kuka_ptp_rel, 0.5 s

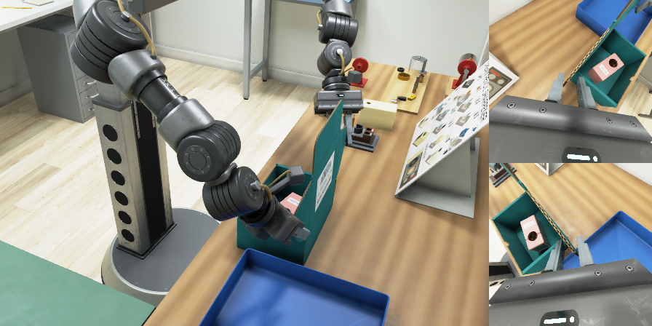R joints 70 46 -108 47 -22 45 -129, 643 -419 157, 32 63 -71, 89 -46 0, 25. L joints 72 6 -108 70 -19 -13 -92, 624 -92 167, 38 -59 -71, -84 -54 0, 25. Torso joints 931. Base. Camera 844 -1041 752, -37 73 -57, 89 46 2

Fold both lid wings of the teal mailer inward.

R: PTP_REL {A1 -4.41, A2 8.82, A3 7.66, A4 19.83, A5 3.17, A6 -20.23, A7 9.44}
R: GRIP(0.0)
L: PTP_REL {A1 -2.44, A2 -1.94, A3 2.55, A4 6.54, A5 -3.03, A6 -17.40, A7 9.59}
L: GRIP(0.2)
